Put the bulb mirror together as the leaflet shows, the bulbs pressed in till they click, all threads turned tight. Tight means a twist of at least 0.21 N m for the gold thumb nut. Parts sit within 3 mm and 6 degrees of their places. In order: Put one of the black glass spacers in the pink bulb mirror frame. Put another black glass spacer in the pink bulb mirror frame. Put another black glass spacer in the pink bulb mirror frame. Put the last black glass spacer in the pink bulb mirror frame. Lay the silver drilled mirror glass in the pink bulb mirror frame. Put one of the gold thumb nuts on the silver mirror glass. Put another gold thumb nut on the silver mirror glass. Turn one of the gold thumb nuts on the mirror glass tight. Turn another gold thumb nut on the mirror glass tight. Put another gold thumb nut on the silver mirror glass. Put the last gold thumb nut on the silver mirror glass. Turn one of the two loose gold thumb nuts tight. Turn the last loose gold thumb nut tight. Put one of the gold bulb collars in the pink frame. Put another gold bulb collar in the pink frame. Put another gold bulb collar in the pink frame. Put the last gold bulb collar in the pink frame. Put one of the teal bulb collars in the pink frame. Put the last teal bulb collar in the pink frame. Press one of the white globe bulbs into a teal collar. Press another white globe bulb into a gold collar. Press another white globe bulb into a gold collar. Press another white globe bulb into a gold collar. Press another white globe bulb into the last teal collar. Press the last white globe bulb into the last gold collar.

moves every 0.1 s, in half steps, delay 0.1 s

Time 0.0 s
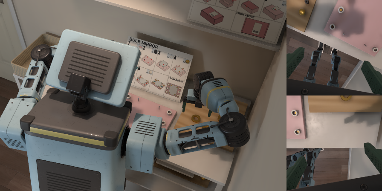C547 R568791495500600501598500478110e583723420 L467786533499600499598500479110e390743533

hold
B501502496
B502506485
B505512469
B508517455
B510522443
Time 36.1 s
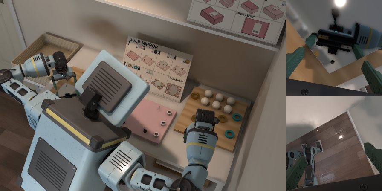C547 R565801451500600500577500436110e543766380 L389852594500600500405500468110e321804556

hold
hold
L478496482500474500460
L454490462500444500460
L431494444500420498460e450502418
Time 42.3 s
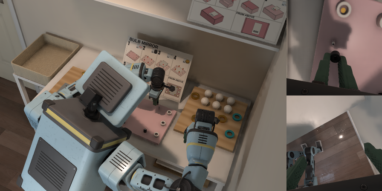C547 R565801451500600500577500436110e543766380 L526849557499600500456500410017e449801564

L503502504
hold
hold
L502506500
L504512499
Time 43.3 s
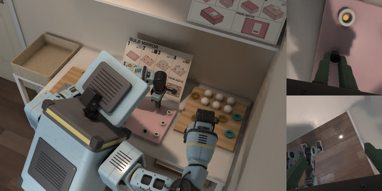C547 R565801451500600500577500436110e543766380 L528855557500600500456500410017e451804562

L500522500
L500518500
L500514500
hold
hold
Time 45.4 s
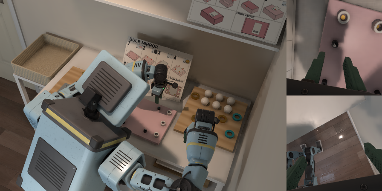C547 R565801451500600500577500436110e543766380 L528842557500600501456500410036e451797560

B499516534
B498524549
B498528557
B498528558
B498525552
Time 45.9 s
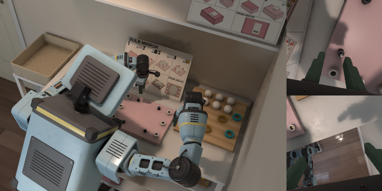C547 R553801480500600500586500449110e543766402 L500842579500600500471500404036e428797568

B498519540
B499511523
hold
hold
hold
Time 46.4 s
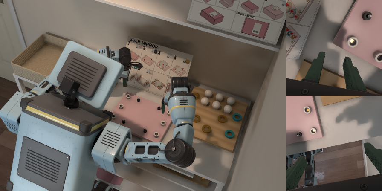C547 R544801497501600500591500458110e541766422 L481842589500600500481500402036e406797573

hold
hold
hold
hold
L477500498500502500514
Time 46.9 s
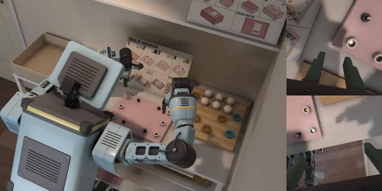C547 R544801496500600501591500458110e541766422 L482842589500600500481500402036e407797573

L451500497500504498500
L422500496499504496500
L403500493499506496500
L386502490497508496500e378510545
L380502489497508496500e370506534
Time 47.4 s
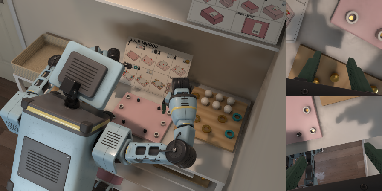C547 R544801497500600501591500458110e541766422 L463842588503600501476501403050e389800582

L376502490497508496500
L376500490497510496500
L374502490497510496500
L376502490498508498500
L376500490498508498500
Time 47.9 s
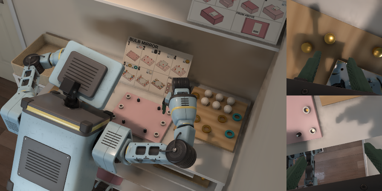C547 R544801497500600501591500458110e541766422 L429842585507600499469501405050e353803587

L376500490497508496500e370502467
L376502490497508496500
L376502490495510497500
L374500490496510499500
L376500490498508498500
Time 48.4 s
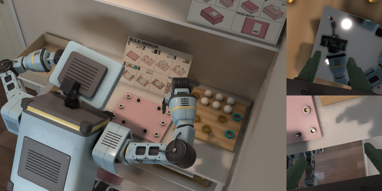C547 R544801497500600501591500458110e541766422 L396843583510599496461501408050e319805577

L388504490498508498500
L405508491498506498500
L430514495500504498500
L455520498500504498500
L478516500
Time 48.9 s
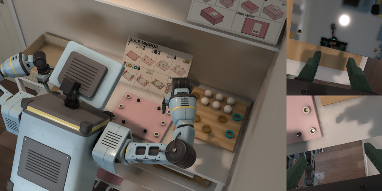C547 R544801496500600501591500458110e541766422 L371845580513599495456501410050e294805556

hold
L500500500
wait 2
R500500502
R501502504504500497500
R504504509506502497500
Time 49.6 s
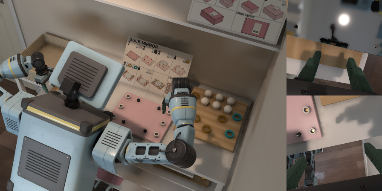C547 R544801497500600501591500458110e541766422 L369846580513599494456500410050e292805553

R504504513509504496500
R508504519513504494500
R509506525517504493500
R507506529519506491500
R508504535523506490500e511526496
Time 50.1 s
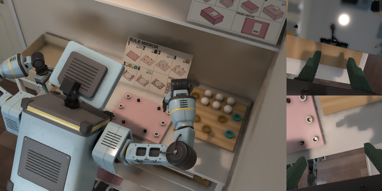C547 R546802501505599511589500455110e542768421 L369846580513599494456500410050e292805553

R508500541528506489500
R506498546533506490500
R505492550537504489500
R502486555541504490500
R497478560545504490500
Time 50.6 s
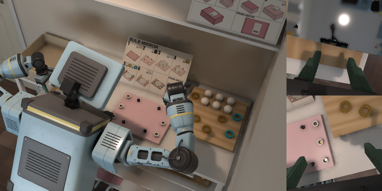C547 R547802512516592536587504451110e545776419 L369846580513599494456500410050e292805553

R493468562549502491500
R487458561552498493500
R478446559556496494500
R472438556560494495500
R465430551562490495500
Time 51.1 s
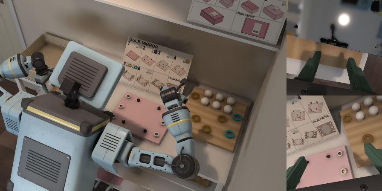C547 R545792529522565573587520456110e549786419 L369846580513599494456500410050e292805553

R459422542562488495500
R455420531560484495500
R453420523558482494500
R452424515555480492500e511548518
R453430509551480489500e511552524
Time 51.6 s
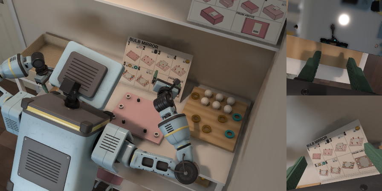C547 R533771539513514598593534483110e552801422 L369846580513599494456500410050e292805553

R456438506548482487500e510550531
R458448506544482484500e508544533
R463460507539484481500e506540535
R463470511535486477500e508538535
R460482513530486474500e507532537
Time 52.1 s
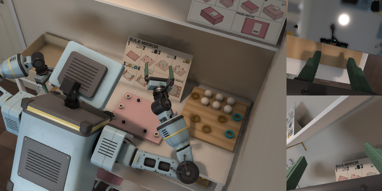C547 R522755540495471596597522512110e554812429 L369846580513599494456500410050e292805553

R454490515527486471500e505528540
R446498516527484469500e504526544
R436506516524484467500e504522546
R424516516524482463500e503516548
R415524515521482460500e503512548
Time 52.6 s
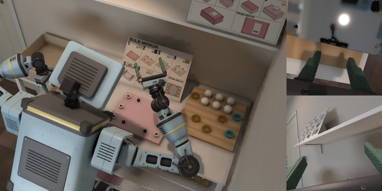C547 R508753544471452583596489528110e556820441 L369846580513599494456500410050e292805553

R409534515519480458500e501508553
R401544512518478454500
R396554511519478450500
R392560510521478445500e496498566
R388568508523476439500e493494574
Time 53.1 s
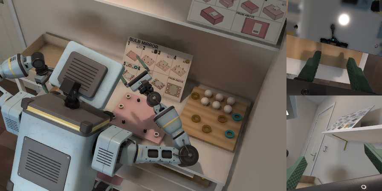C547 R482764548437458565575446538110e556822456 L369846580513599494456500410050e292805553

R380576510528472432500
R382578511534470431500
R390572512538468432500
R402564510541468438500
R412556508540468442500
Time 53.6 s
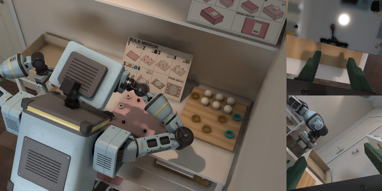C547 R451783551407492536519406528110e551819481 L369846580513599494456500410050e292805554

R422554506539468446500
R428552507539468448500
R434552506540468450500
R440552505538466450500
R448552503534466451500
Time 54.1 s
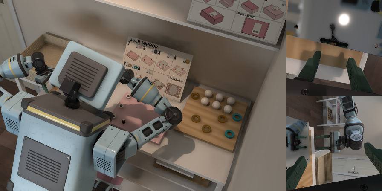C547 R430798553406532511467406488110e538811505 L369846580513599494456500410050e292805554

R456552504532468453500
R465550506531468456500
R471546507529468456500
R475542507527468457500
R479538508523470459500e441464533
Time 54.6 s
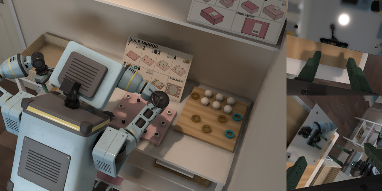C547 R418812555426568499442437448110e522799519 L369846580513599494456500410050e292805554

R485536507521474462500e442470529
R489532508520476464500e445472524
R494526509518476464500e449472520
R496522509514478467500e448474518
R497518507513480469500e457478512
